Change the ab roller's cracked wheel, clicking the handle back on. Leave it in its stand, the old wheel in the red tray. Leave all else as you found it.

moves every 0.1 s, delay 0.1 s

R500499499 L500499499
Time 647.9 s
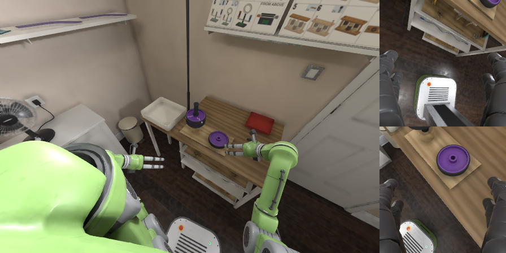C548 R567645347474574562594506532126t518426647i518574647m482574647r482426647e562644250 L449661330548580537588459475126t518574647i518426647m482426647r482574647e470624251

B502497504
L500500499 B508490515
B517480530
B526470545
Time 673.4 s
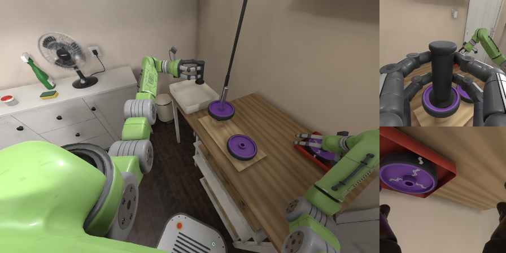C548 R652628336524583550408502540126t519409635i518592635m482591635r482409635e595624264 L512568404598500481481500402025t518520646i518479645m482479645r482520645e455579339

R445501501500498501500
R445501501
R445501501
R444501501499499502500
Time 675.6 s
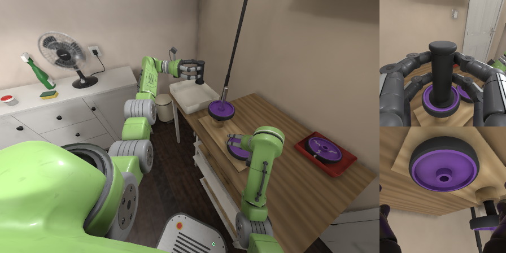C548 R570629338519584551406500535126t519409635i518592635m482591635r482409635e555636257 L513568404598500481481500402025t518520646i518479645m482479645r482520645e456579339

Re501495497
hold
hold
R502510505t500498498i500502499m500503498r500497499
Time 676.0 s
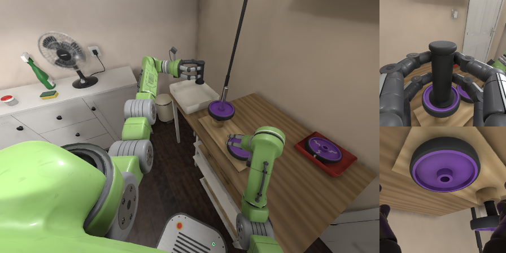C548 R571630337519584551406500535126t519409635i518592635m482591635r482409635e555636256 L513568404598500481481500402025t518520646i518479645m482479645r482520645e456579339

R503523511t500495496i500505497m500506497r500494497
R503529514i500505497
R503529512
R502526507
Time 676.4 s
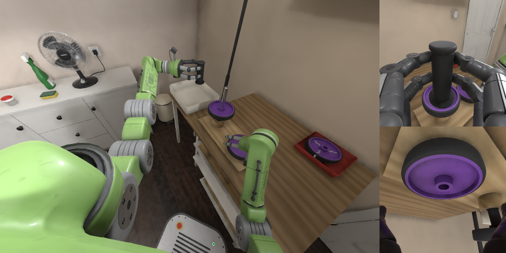C548 R571639342519584551407500535126t519404631i518595633m482597632r482404632e555639255 L513568404598500481481500402025t518520646i518479645m482479645r482520645e456579339

R501522502
R501519500
R501518499
R500512499
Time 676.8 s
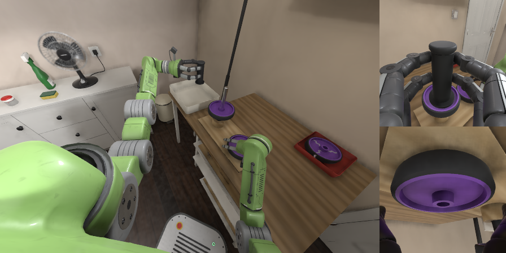C548 R572648344519584551406500535126t519404631i518596633m482597632r482403632e555642251 L512568404598500481481500402025t518520646i518479645m482479645r482520645e456579339

hold
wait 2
Rt500506505i500494504m500495502r500506504
Rt500511509i500488508m500489507r500512508
Rt500512509i500488508m500489507r500512508
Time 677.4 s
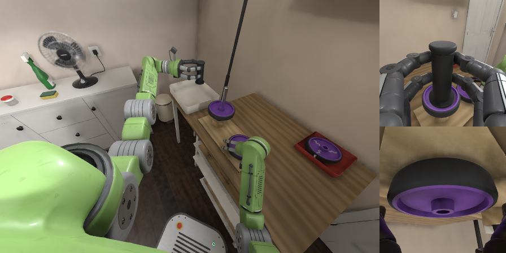C548 R572650344519584551406500535126t519405632i518595633m482596633r482404633e555643249 L513568404598500481481500402025t518520646i518479645m482479645r482520645e456579339

Rt500512509i500490507m500489508r500510507
Rt500511507i500489507m500488508r500511507
R500500499t500510506i500488506m500499500r500501500
Rt500509503i500488504m500500499
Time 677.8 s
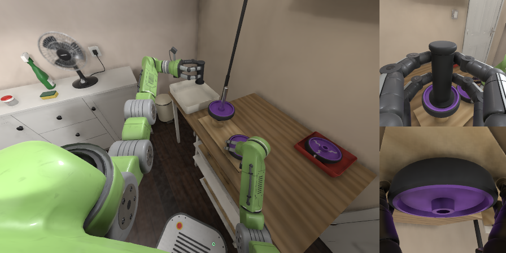C548 R572650344519584551406500535126t519420643i518582642m482586640r482414640e555643249 L513568404598500481481500402025t518520646i518479645m482479645r482520645e456579339

Rt500509503i500483506m500476509r500524509
Rt500523505i500461508m500452512r500547512
Rt500537506i500441505m500434509r500566509
hold
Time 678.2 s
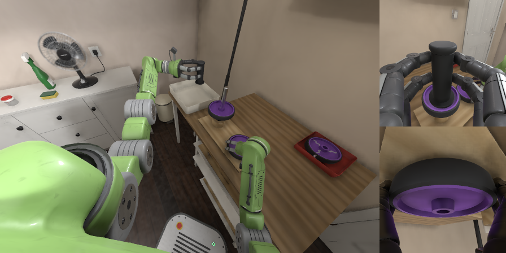C548 R572650344519584551406500535126t519423644i518576645m482584641r482416640e555643250 L513568404598500481481500402025t518520646i518479645m482479645r482520645e456579340

Ri500443504
hold
hold
Ri500444504
R501501499 Li500543472r500460478
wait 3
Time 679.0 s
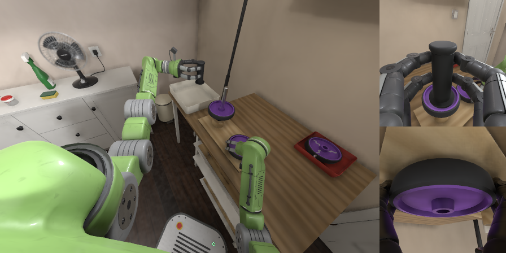C548 R572650344519584551406500535126t519424645i518576645m482583641r482416641e555643249 L513568404598500481481500402025t518520646i518479645m482479645r482520645e456579340

hold
R501495499
R501483499
R500470500500496500500
R500461501500491500500
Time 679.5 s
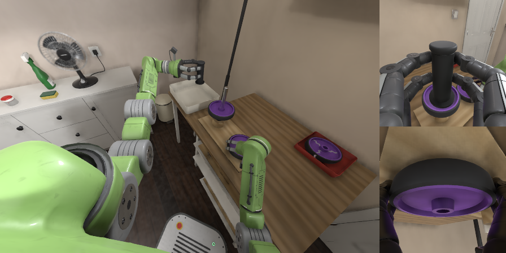C548 R572648344519584551406500535126t519424645i518576645m482583641r482416641e555642251 L513568404598500481481500402025t518520646i518479645m482479645r482520645e456579339

R501457503500487500500
R502454505500484500500
R502453506500482500500
R502453505500482500500
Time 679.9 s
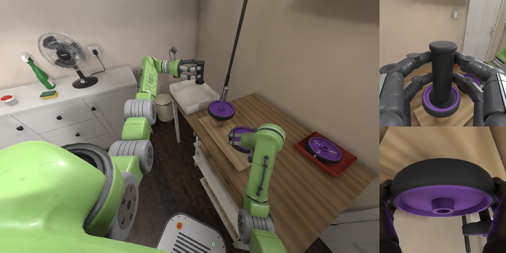C548 R572631345511584553402500519126t519424645i518576645m482583641r482416641e558635260 L512568404598500481481500402025t518520646i518479645m482479645r482520645e456579339

R501453506500482500500
R500453507501482500500t499535506i501445505
R498452510501482500500
R497450514500482500500
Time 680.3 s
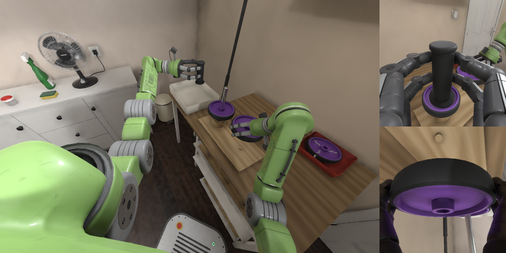C548 R571612349497584554400501493126t519424645i518576645m482583641r482416641e563621269 L512568404598500481481500402025t518520646i518479645m482479645r482520645e456579339

R495449517500483501500
R493450520501484501500
R491451523502484500500
R491452526501484500500i501446505m501435508r501565508
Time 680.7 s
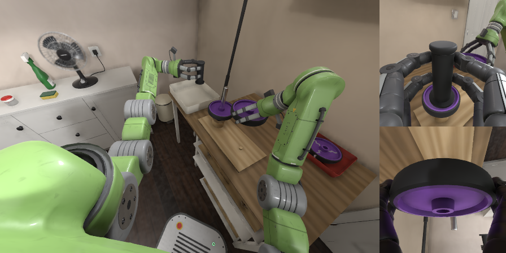C548 R569592356483585550405500468126t519424645i518576645m482583641r482416641e567598277 L512568404598500481481500402025t518520646i518479645m482479645r482520645e456579339

R488459531501484500500
R483472538502486501500
R480487543502488501500
R479496545502490500500
